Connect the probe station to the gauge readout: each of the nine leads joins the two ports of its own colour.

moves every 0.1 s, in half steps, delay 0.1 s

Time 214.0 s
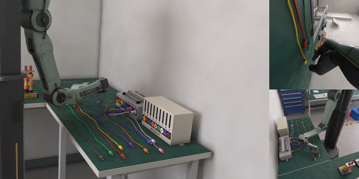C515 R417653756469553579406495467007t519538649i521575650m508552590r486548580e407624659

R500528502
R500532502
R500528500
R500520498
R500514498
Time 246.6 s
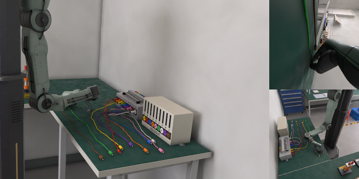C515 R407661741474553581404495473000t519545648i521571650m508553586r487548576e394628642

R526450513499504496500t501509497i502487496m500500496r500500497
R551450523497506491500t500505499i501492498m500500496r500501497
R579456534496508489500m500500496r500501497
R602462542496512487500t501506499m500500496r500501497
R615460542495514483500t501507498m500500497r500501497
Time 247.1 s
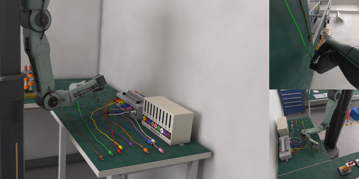C515 R422648747483556581402501478000t519543648i521570650m508553580r486549571e400626649

R618456534493514481500t501508498m500501497
R620452522493516481500t501509497i502490497r500501498
R621454515493518483500t501511497i502488496r500502499
R619464516492516485500t501512496i502486495
R614476523494514485500t501514495i502485494
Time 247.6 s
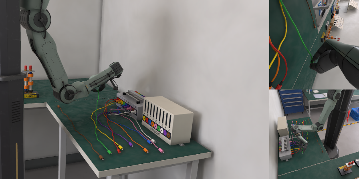C515 R456637754503562578402516491000t519544648i522570650m508554576r486551568e419620662

R601486525496512487500t502515495i503483494
R585494525495508491500
R565502521495506493500r500500499
R548508516497506493500
R529516509
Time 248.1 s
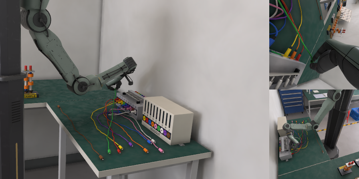C515 R480635760515565575403524498000t519544648i522570650m508554576r486552567e434610671

R514518502
R504514499t501512496i502486495
Rt500507498i501491497m500500499
Rt500506498i501493498
Rt501506498
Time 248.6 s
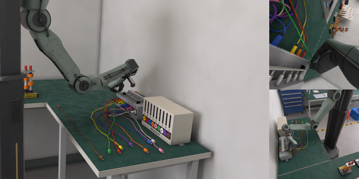C515 R484638761516565574403526499000t519544648i521570650m508554576r486552567e436608672

Rt501505499i501494498m500500501r500500501
R500506502t501504499i501495498m500500502r500499502
R502512500t500503499i500496499m500499503r500499503
R504514501t500503499m500499504r500499503
R504512501m500499504r500499503
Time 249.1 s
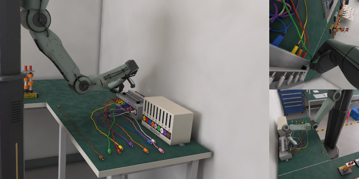C515 R484639761516565574403526499000t519543648i521570650m508553578r487551569e436608672

R502510500
R502510500
hold
hold
hold
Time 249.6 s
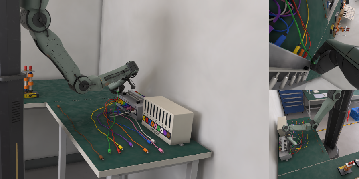C515 R484640761517564575403526499000t517542648i521570650m508553581r487550572e436608672

R498498502t504508498i501495498m500500502r500500502
R494490499t505518495i503485495m500500501r500500501
R483482493500502500500t505527490i504475490m500500499r500500499
R472478485500506500500t503520493i503481493m500500496r500501497
R470486473501520504500t502515495i503484494r500501497
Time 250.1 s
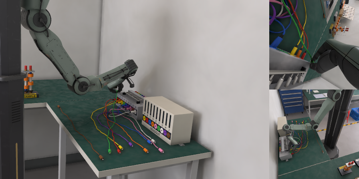C515 R482638760518565574403526500000t519544648i521569650m509553581r487550572e435609671

R474498461502534511500t502514495i502486495m500500497r500501497
R478506452502544513500t503517494i503483494m500501497r500501497
R482508448504552513500t503521492i504479492
R494514450506556513500t503524491i504476490
R503518456508556514500t504527489i505473488
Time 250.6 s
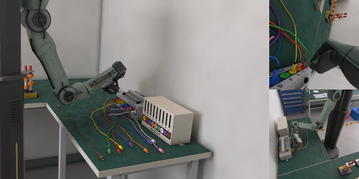C515 R477638748538566564409516538000t519544648i522569650m509554576r486552568e420620658

R511520459510556514500t505529487i506471486
R513520460510554512500t505531487i506469486
R512520464511550508500
R513522470509544506500
R519530483508536503500
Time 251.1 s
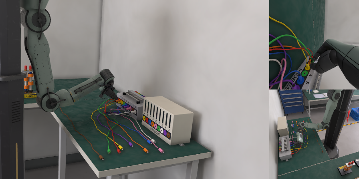C515 R481644736559567545438501579000t519545648i522569650m509554576r486552567e401627645

R525538496506528503500
R524536504504516501500
R519526507502508500500
R509514506
Rt504524490i504475489m500501499
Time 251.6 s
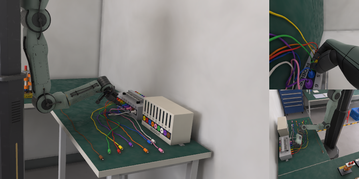C515 R487652735565567536454496589000t519545648i522569650m509554576r486552567e397627642

R500500500t503517494i503482493m500501498r500501499
Rt502513496i498484494
Rm499500500
Rt505513496r500499500
hold
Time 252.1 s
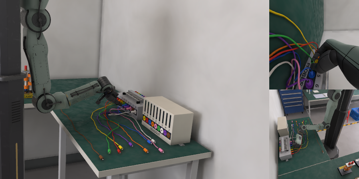C515 R487652735565567536454497589000t517544648i522569650m508555575r486553567e397627642

hold
hold
R502498502500510498500
R501498504502518498500
R499500506502518498500t504516495i503482494m501500501r500500501
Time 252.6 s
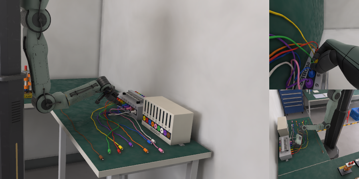C515 R487652735567567533459497591000t517544648i522569650m508555575r486552567e396628642

R499500504500514498500t504515495i503484494
Ri502484494
R500498500500502500500
R500500500
hold
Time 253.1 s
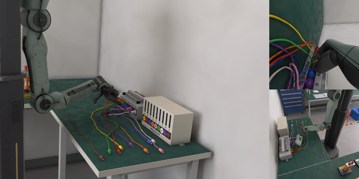C515 R487652736570566527466496594000t518543648i522569650m509555576r486552568e394628641

hold
R504500501500496502500
R508500501500492502500
R508498503500494502500
R506500503
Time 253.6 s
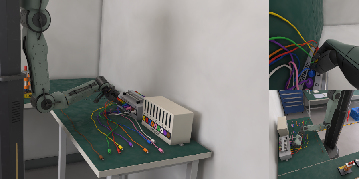C515 R488652736568567530463496593000t518543648i522569650m509555576r486552568e396628642

R506500503
R508500503t502518494i503482493
R508500503t502521493i504479492
Rt502524491i504476490
Rt503527489i505473488
